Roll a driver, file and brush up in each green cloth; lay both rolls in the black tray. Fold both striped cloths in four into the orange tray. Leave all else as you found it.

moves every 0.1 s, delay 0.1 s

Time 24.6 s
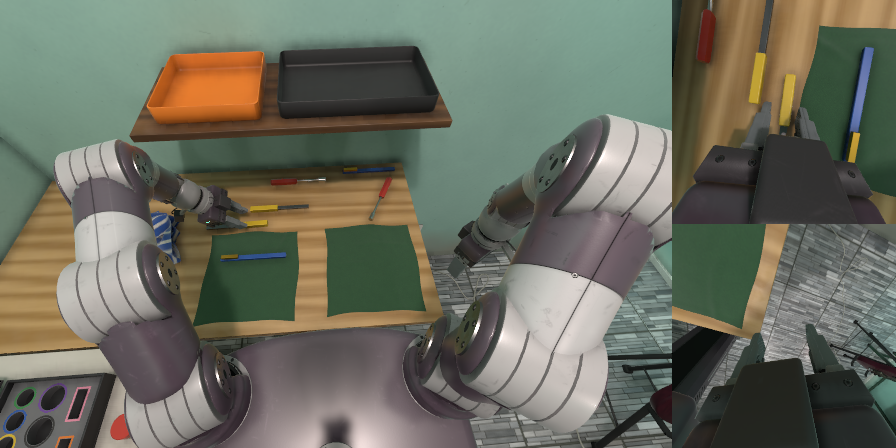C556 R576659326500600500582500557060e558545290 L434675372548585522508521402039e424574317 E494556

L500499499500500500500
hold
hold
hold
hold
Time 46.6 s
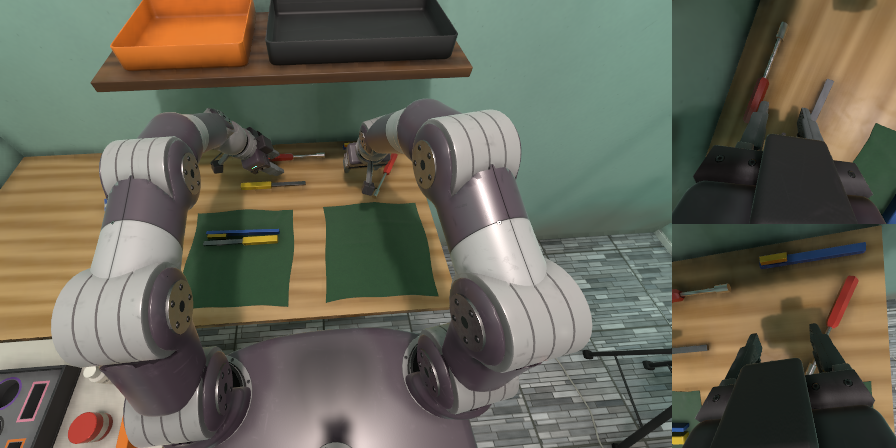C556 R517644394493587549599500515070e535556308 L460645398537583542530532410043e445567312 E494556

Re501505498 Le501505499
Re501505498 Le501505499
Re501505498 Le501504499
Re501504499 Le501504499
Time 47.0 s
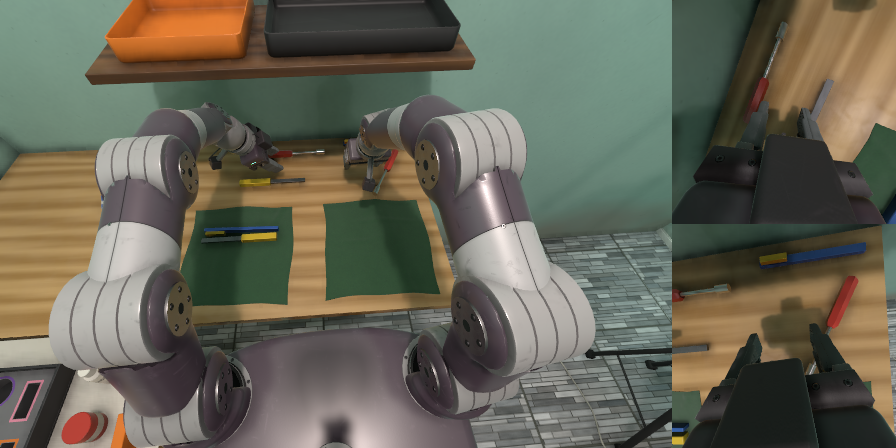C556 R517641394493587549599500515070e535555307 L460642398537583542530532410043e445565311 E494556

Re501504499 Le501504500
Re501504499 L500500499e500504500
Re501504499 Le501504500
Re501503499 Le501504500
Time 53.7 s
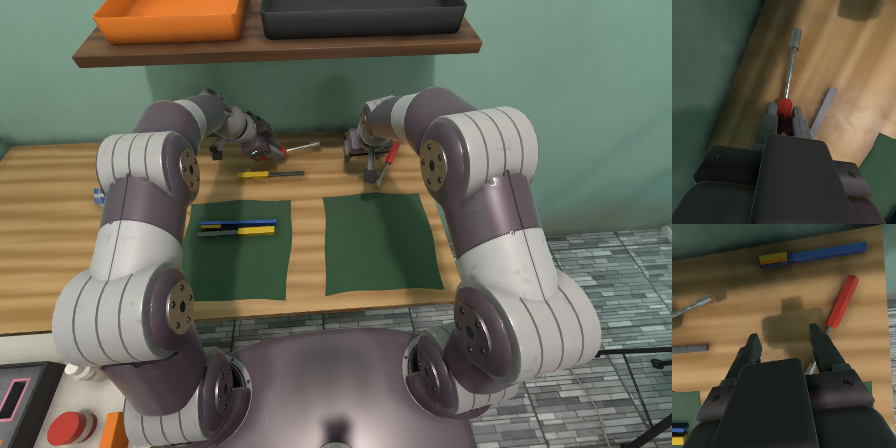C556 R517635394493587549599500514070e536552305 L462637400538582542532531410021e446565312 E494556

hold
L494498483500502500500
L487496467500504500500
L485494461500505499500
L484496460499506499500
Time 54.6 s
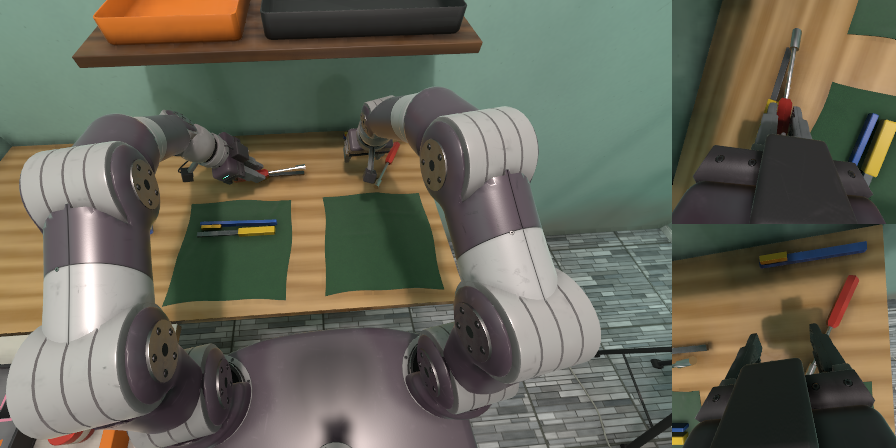C556 R517635394493587549599500515070e536552305 L451635375544582536521530407021e441555293 E494556

L484497464499505500500
L484498467499505500500
L484499468499505500500
L484498469499505500500
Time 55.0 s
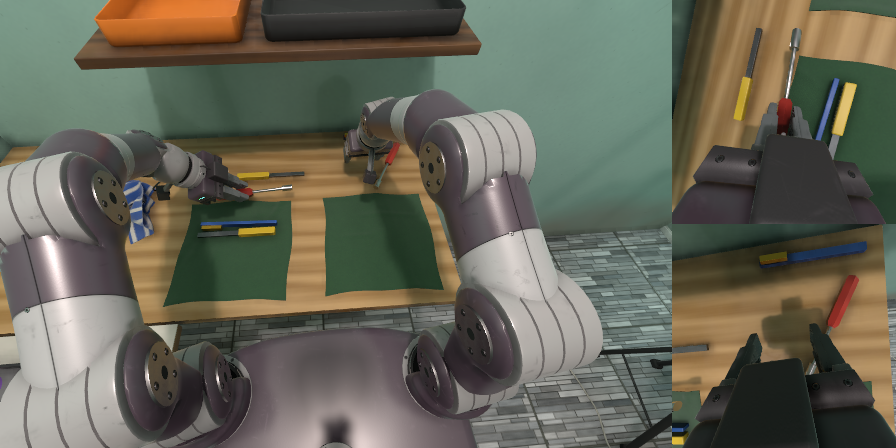C556 R517636394493587549599500515070e536553305 L444635360546582533514530406021e439551285 E494556

L484498469498505500500
L485499470498505500500
L489502479
L494504488
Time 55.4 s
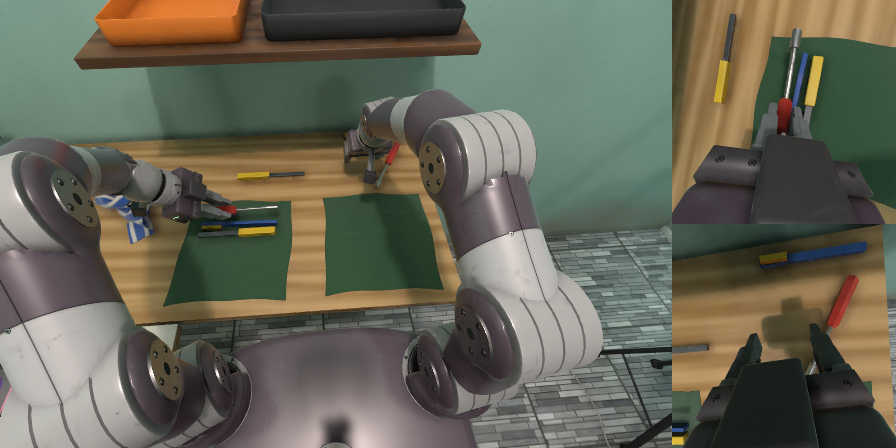C556 R517636394493587549599500515070e536553305 L437635347548583528508528404021e437546282 E494556

L497505492
L498504493
L499502495
hold
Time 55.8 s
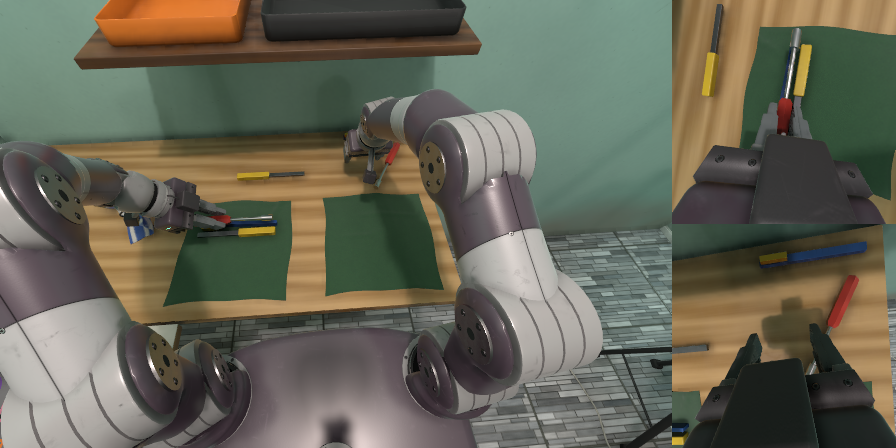C556 R517636394493587549599500514070e536553305 L436637344548583528507527404021e436546282 E494556

hold
hold
Re500501500 L500501499e498497503
L499503499e497498504
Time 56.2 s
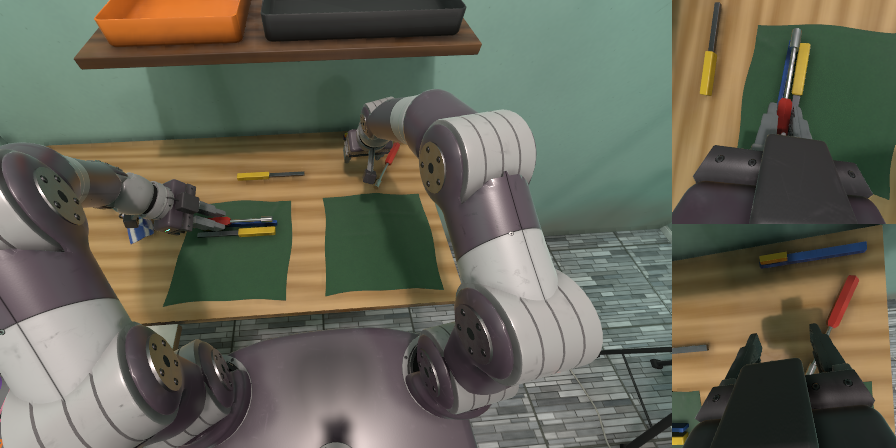C556 R517636394493587549599500514070e536554305 L436638344548583527507527404021e436546282 E494556

Re500501500 L499504500e497499504
Re500502500 L500504500e498499504
L500503499501500501500
L500503499
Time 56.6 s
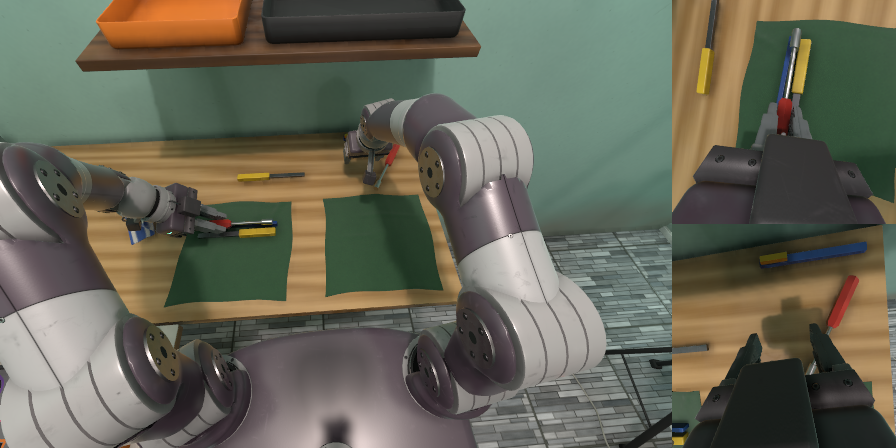C556 R517637394493587549599500514070e536555305 L435640344548583528507528404021e435547284 E494556

L500502499
hold
hold
hold
L501498499500500500510
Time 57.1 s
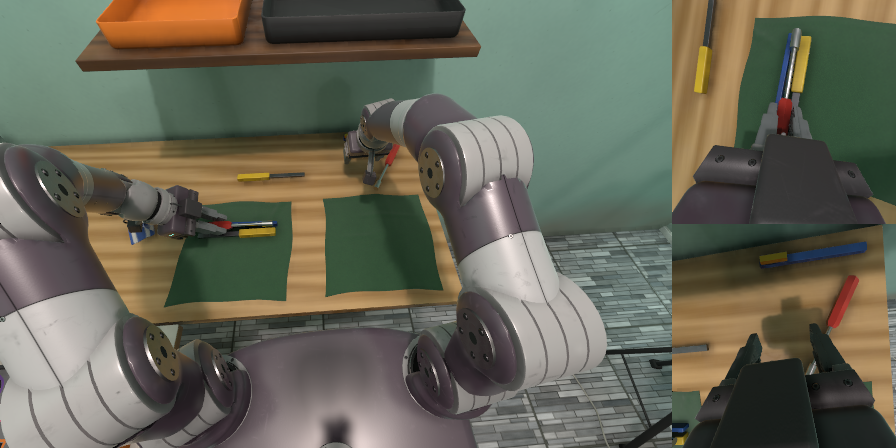C556 R517637394493587549599500514070e536555305 L435641344548583528507528404021e434547284 E494556

L501498499500500500507
hold
hold
hold
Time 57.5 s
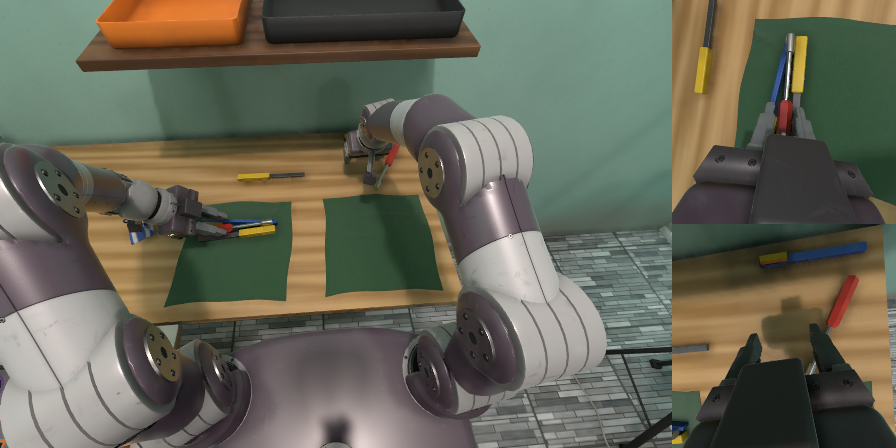C556 R517637394493587549599500514070e536555305 L435641344548583528507528404028e435547284 E494556

hold
L500498499500500500503
hold
hold
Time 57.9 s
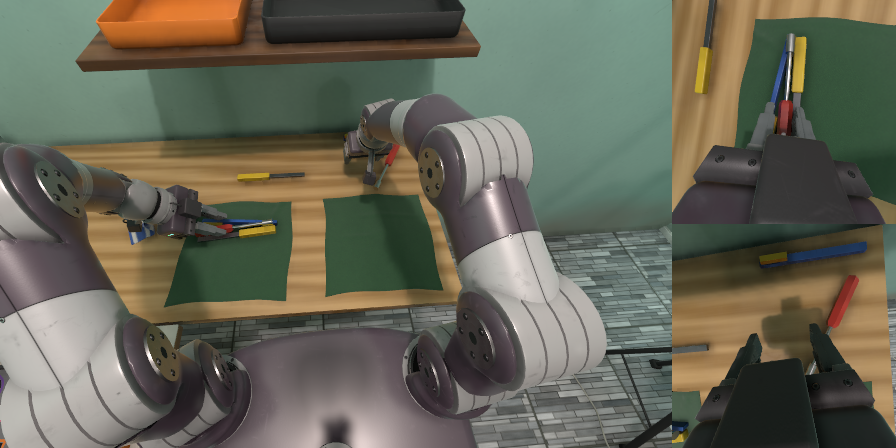C556 R517637394493587549599500514070e536555305 L435641344548583528507528404028e435547284 E494556

hold
hold
hold
hold
L499493500
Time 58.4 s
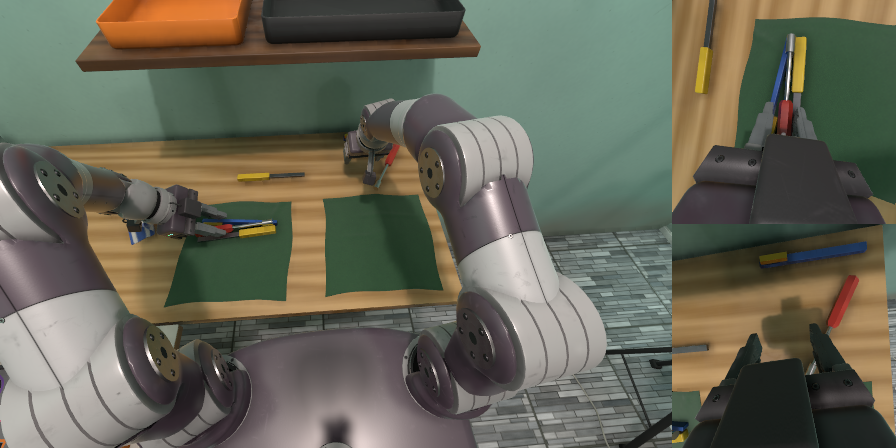C556 R517637394493587549599500514070e536555305 L435641344548583528507528404031e435547284 E494556

L498487499500500500503
L499486499
R500499500 L500487501
R499499507502501501500 L506493514499500500500
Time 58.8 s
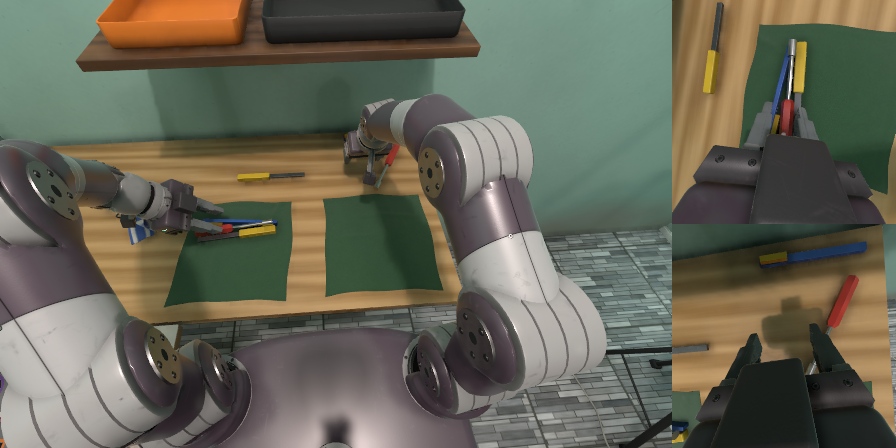C556 R517637394493587549599500514070e536555305 L434635344548583528507528404034e436545282 E494556

R499499514503501501500 L512500528497500501500
R499500518504501500500 L515503535497500501500
R499500517504502500500 L516503535497499501503
R498499516504502501500 L516502534498499501500
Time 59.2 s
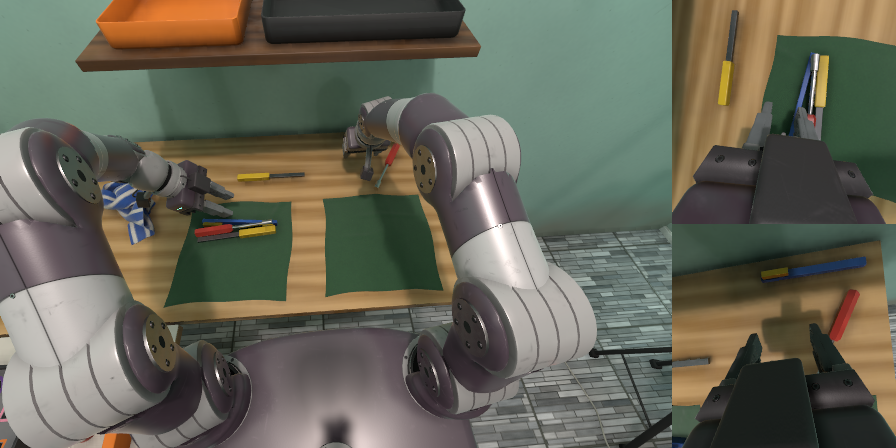C556 R517637401494584554599500512070e535558309 L440636358546585524507523403037e436548292 E494556

R499499517505501501500 L516502534498500501500
R499500517504501500500 L514503532499500501500
R499499517504502500500 L513504531
R498498517505502501500 L513505531
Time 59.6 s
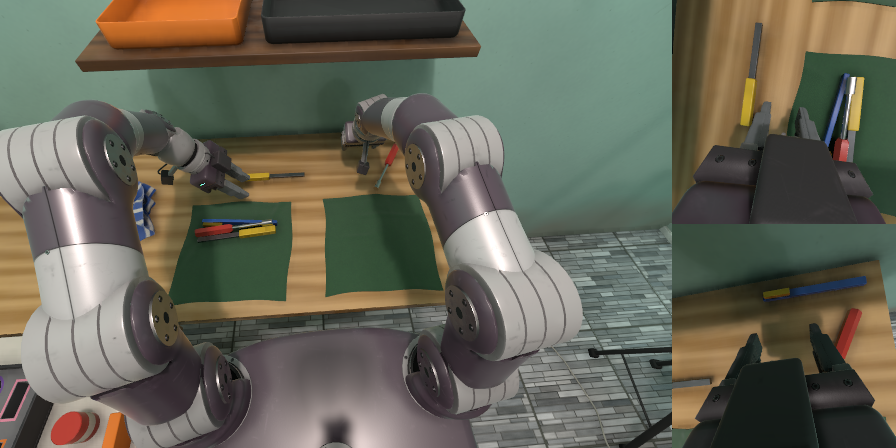C556 R516637409494581559600500510070e534561313 L446638372545587521507521402037e437553302 E494556

R498499516504501501497 L513505531
R499500516504501501497 L513504530
R499500515504501500500 L513504528
R500499509503501500500 L508502517
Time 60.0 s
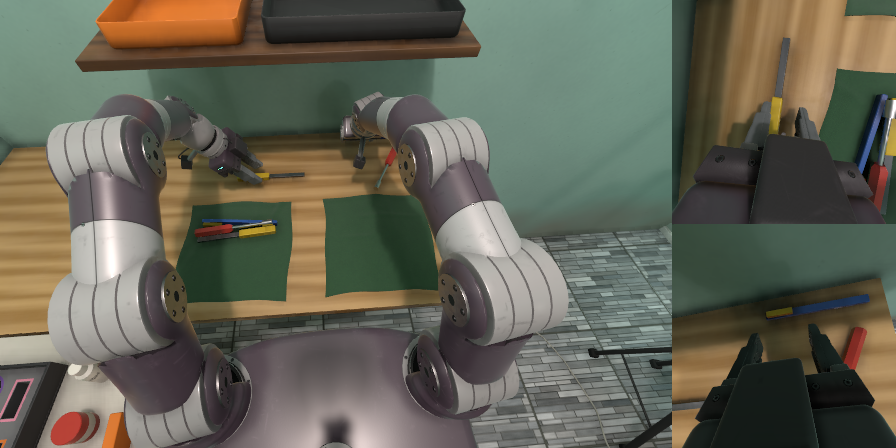C556 R515638416495577563600500508067e533565318 L452640386545586521507521402037e439560312 E494556

R500498502
L500499500
L500499499
hold
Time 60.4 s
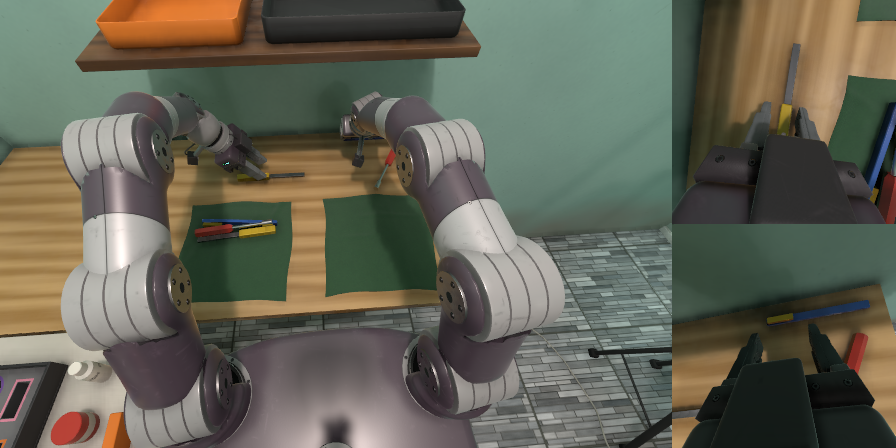C556 R515637417495576564600500508067e533565318 L452640387545586522507521403037e439560314 E494556

hold
hold
L501502499
L501505499500500500497
L501506499
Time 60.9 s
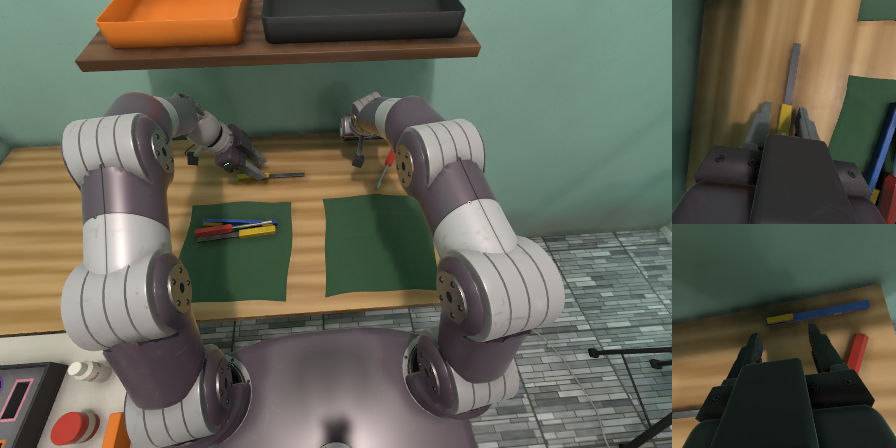C556 R515638417495576564600500508067e533565318 L452641387545586522507521403035e439561314 E494556

L501506500
L501506500
L501506499500500500492
L501504499
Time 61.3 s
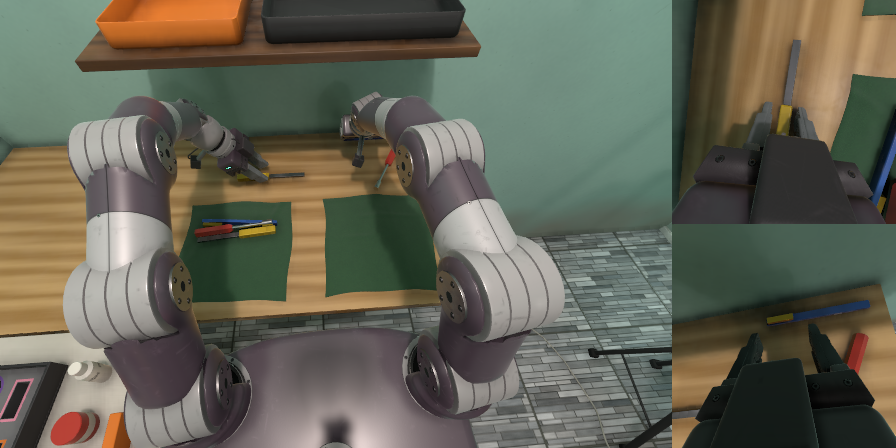C556 R515638417495576564600500508067e533565318 L453644388546586522507521403026e439562315 E494556

L501502499500500500492
L500501499
L500502499500500500492
hold
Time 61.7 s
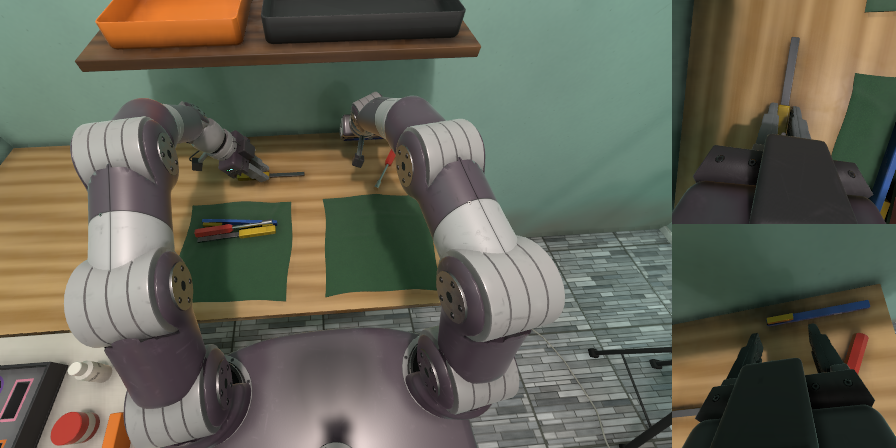C556 R515638417495576564600500508067e533565318 L453645388546586522507521403019e439563315 E494556

hold
R500499500
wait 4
L501496494
L502490489
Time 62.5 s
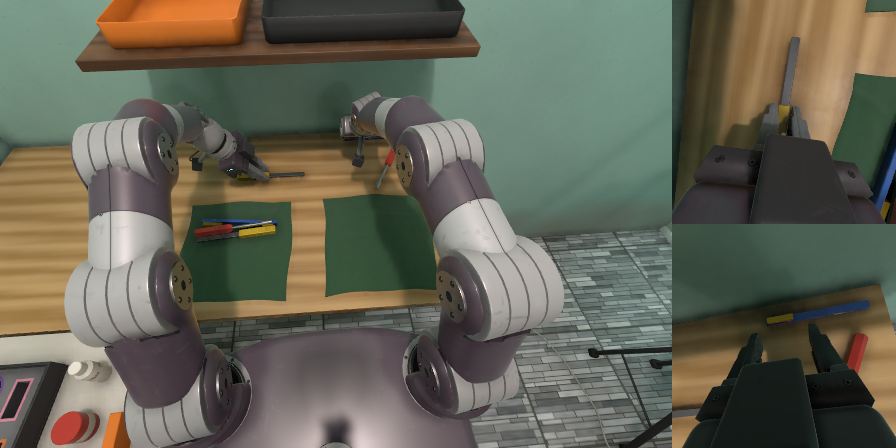C556 R515638417495576564600500508067e533565318 L453645387546586522507521403018e439562314 E494556

L503486488
L505485487
L515489481499500500500
L527493476498500500500
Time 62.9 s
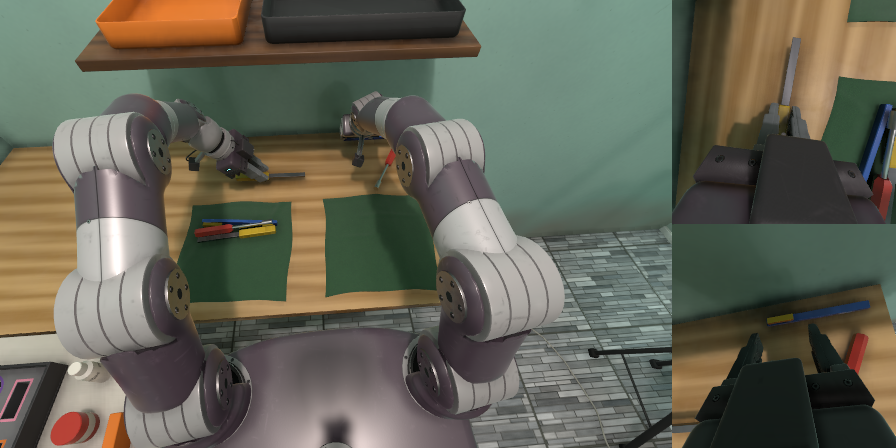C556 R515637417495576564600500508067e533565318 L455640382546586522508521403017e441556308 E494556

L532495475
L532496474498501500500
L531496474498501499500
L531496474498500499500
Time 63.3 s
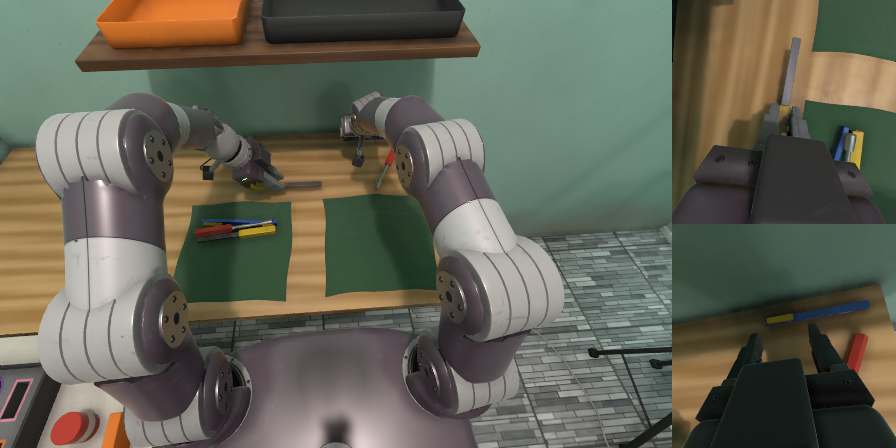C556 R515637417495576564600500508067e533565318 L469638371545587520507519402017e448550301 E494556

L531495474497500500500
L531495474
L532496474498501499500
L532497476498500499500
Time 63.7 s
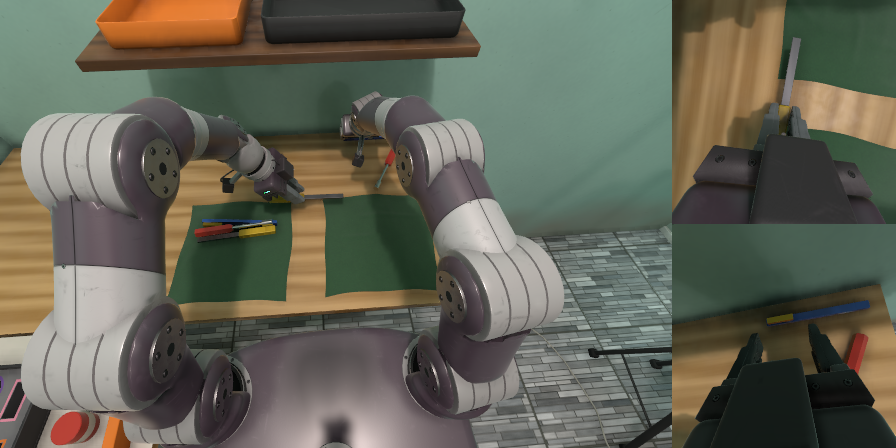C556 R515638417495576564600500508067e533565318 L482637360545587518507516402017e454545293 E494556

L533500484
L535503491
L536504495
L536504496
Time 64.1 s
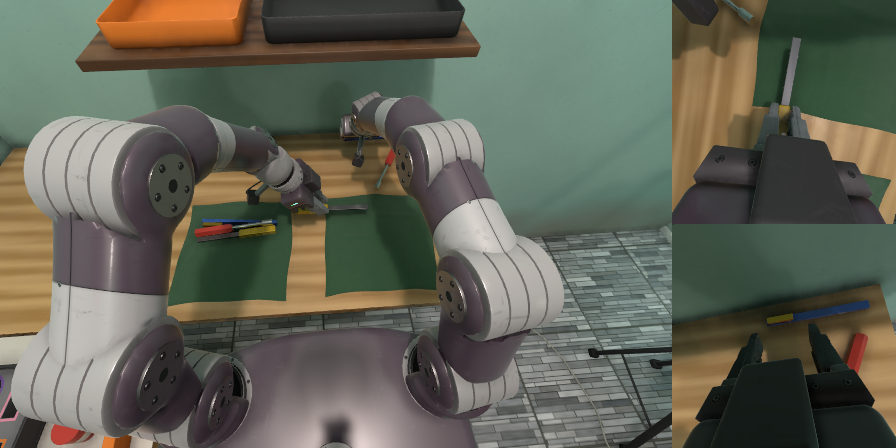C556 R515638417495576564600500508067e533565318 L497638354546587516508514401017e460545291 E494556

L536504496
L536504496
L536504496
L533504497
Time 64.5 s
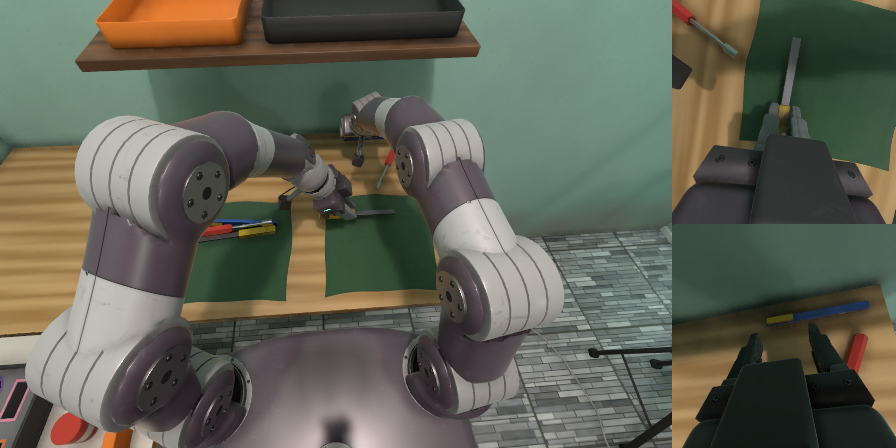C556 R515638417495576564600500508067e533565318 L513640352546587516508514401017e467547293 E494556

L520502498
L507500499
hold
hold
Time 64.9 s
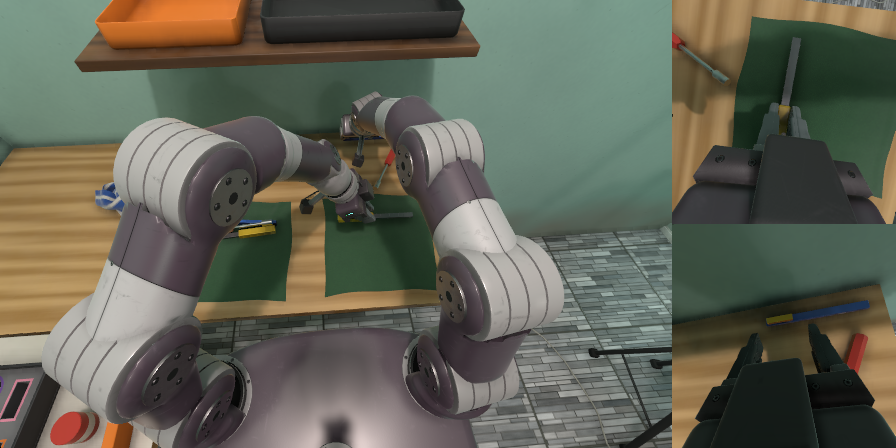C556 R515638417495576564600500508067e532565318 L521641352546587516508514401017e469548293 E494556

hold
hold
L499499500
hold
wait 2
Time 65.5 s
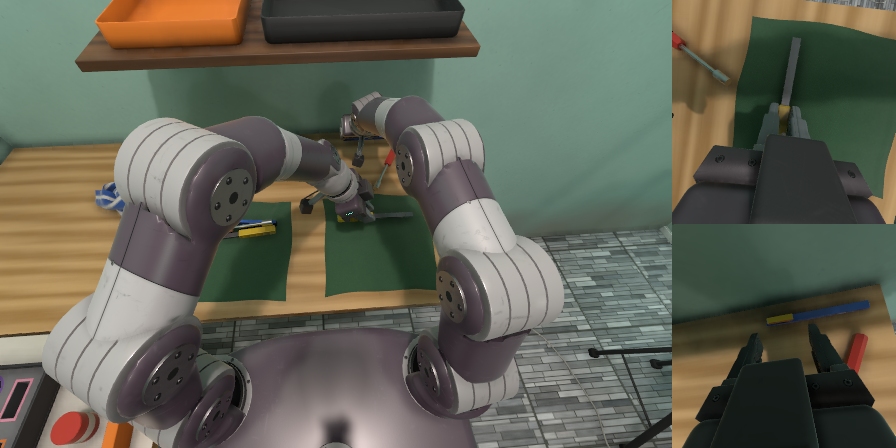C556 R515638417495576564600500508067e533565318 L520641352546587516508514401017e469548294 E494556

L500501499
L500504500
L500505500500501501500
L500504499
L500504499
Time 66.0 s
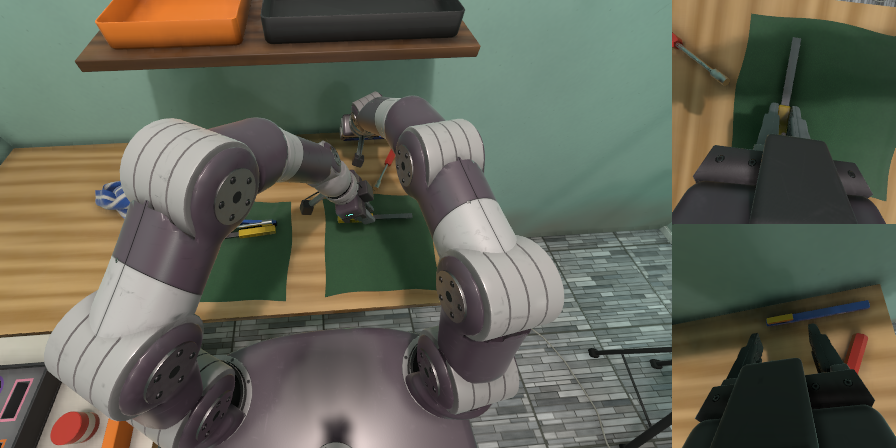C556 R515638417495576564600500508067e533565318 L521643352546588516507514401017e470549295 E494556

L499504499
hold
hold
hold
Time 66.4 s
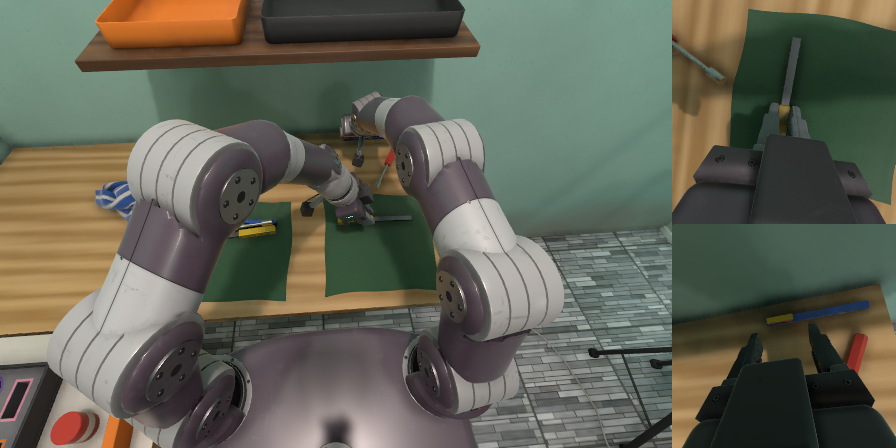C556 R515638417495576564600500508067e533565318 L520645352546588516507514401017e470550295 E494556

L500499499500500500510
L500499499500500500509
hold
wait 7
L498492499500500500503
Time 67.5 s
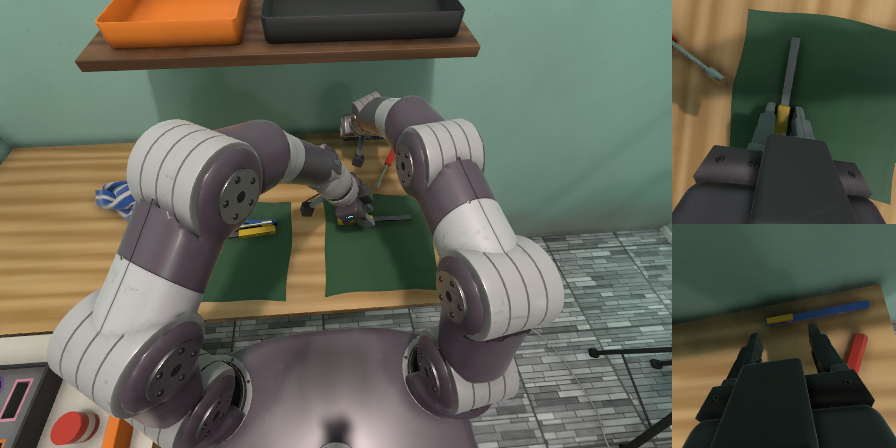C556 R515638417495576564600500508067e533565318 L520645352546588516507514401026e470550295 E494556

L497486499500500500504
L497484499
R500499500 L494484498
R499501503 L478485493499499502500
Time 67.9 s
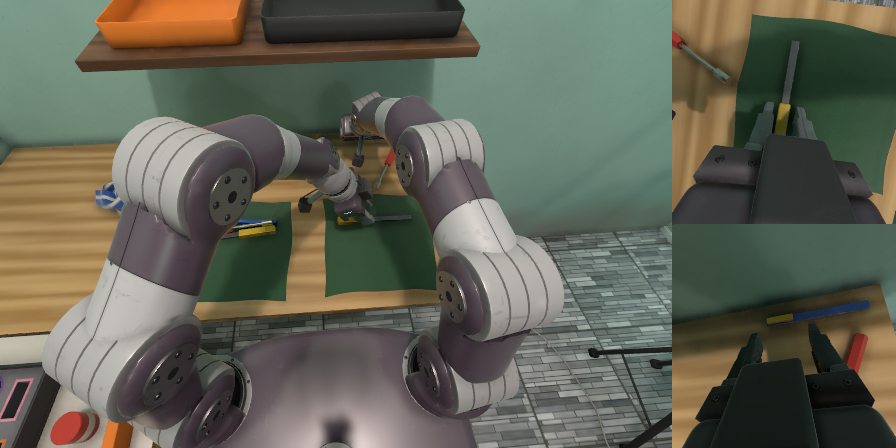C556 R515638417495576564600500508067e532565318 L519639352546588516507514401030e468547292 E494556

R498502507 L460488487497499505505
R497502509 L453489485497500506500
R498502508 L452489484497500506500
R499502508500500500500 L453489484497499506500
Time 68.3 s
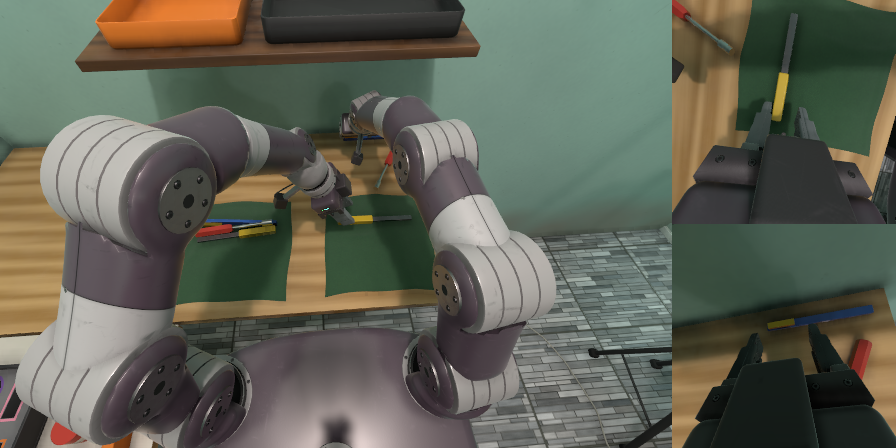C556 R514639421495577564600500508067e532568321 L503634347540591513507512401035e460541284 E494556

R499502509 L453489484497499506505
R498502509 L452489484497500506500
R498502508 L452489485497500507500
R498502509 L453492487497499506500
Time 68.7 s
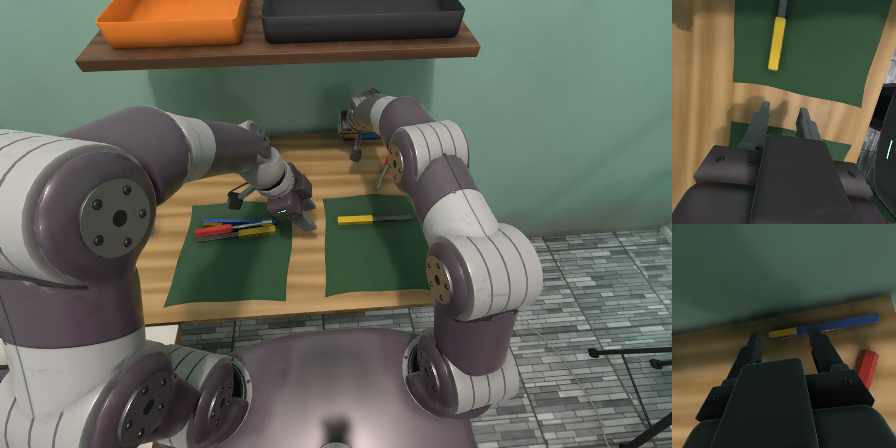C556 R513641425495577564600500508067e531571325 L482629340533594510507508401040e454537275 E494556

R498503509 L454496490497500506500
R498502509 L454497492496500506500
R499502508 L454497491496500505503
L454497491497500505500
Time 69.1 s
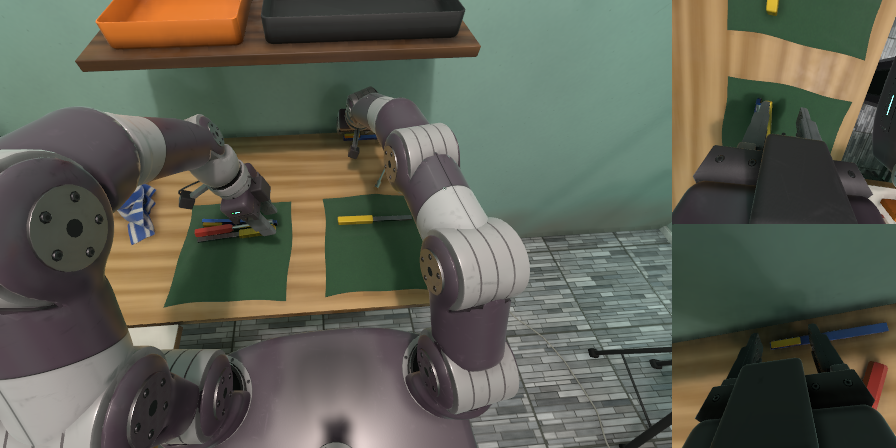C556 R512642429495577564600500508067e530575329 L461627336526596506507504400040e450536273 E494556

R500500500 L454497491498500505504
L454497491497500506500
L457498492497500505500
L474499495498500503500
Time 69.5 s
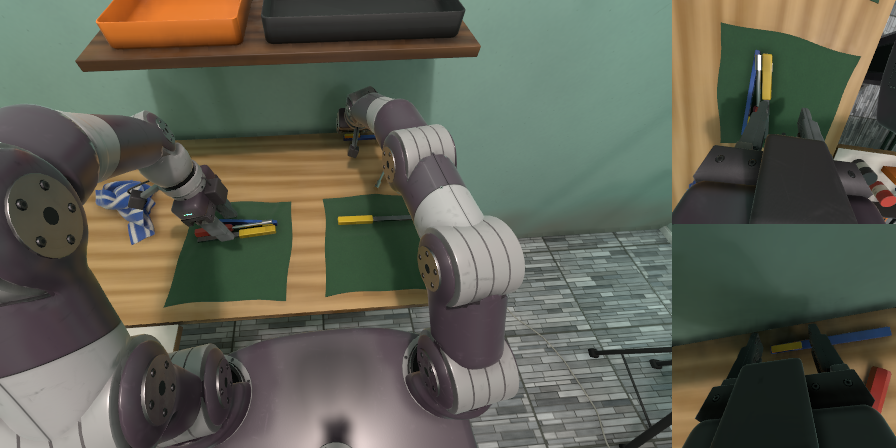C556 R512642430495577564600500508067e530576329 L441626332519598502507501400044e446534274 E494556

L491500498
hold
L501499499500500501500
hold
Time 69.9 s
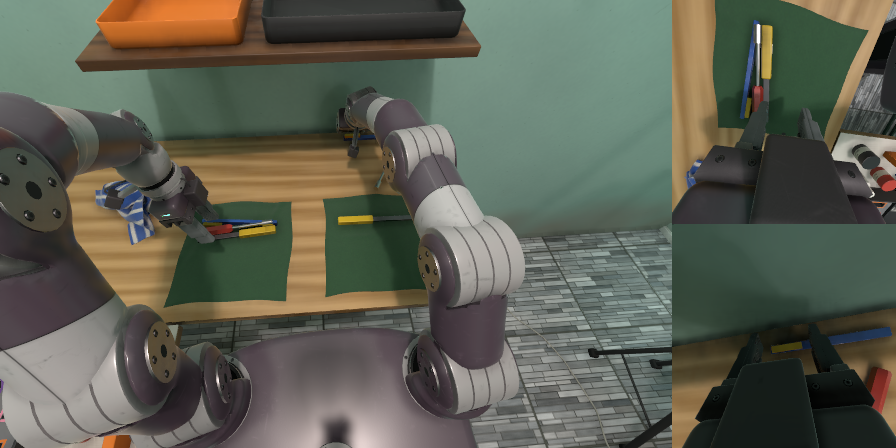C556 R512642430495577564600500508067e530575329 L437626331518598501507500400044e445533274 E494556

hold
R500500500
R501502500500500500497
R501504500
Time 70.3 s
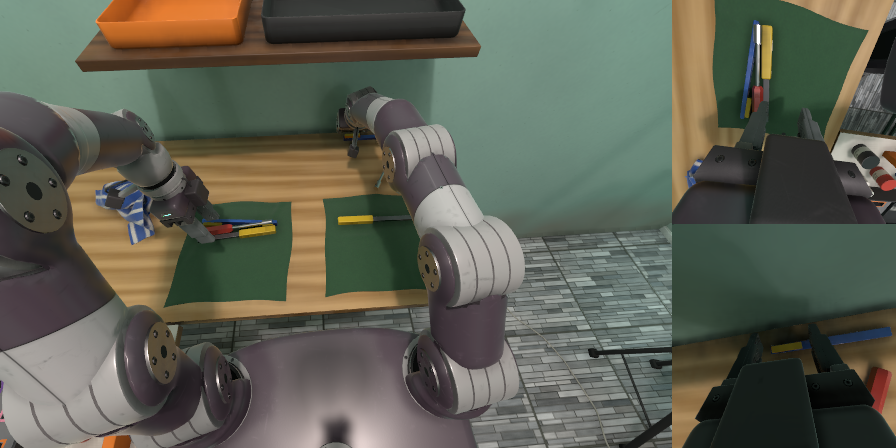C556 R512643430495577564600500508067e531576329 L437626331517599501507500400044e446533274 E494556

R501504500
R501503499
R501503499
R500502499
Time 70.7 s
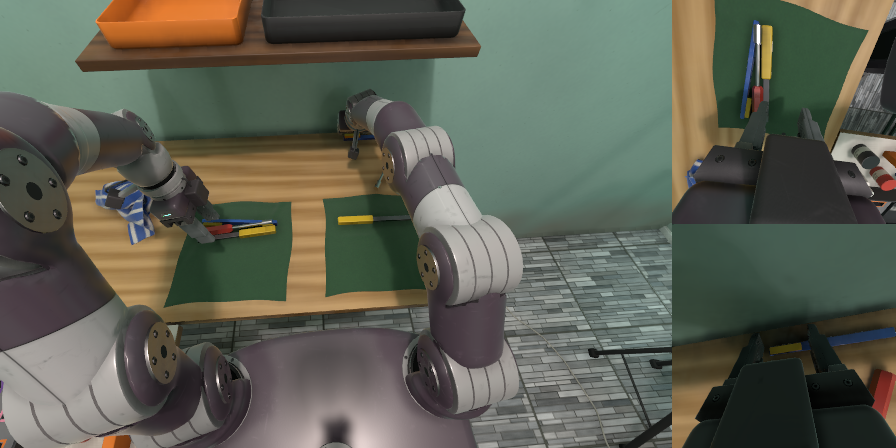C556 R513645430495577564600500508064e531577330 L437626331517599501507500400044e446533274 E494556

hold
hold
R500500499500500500497
hold
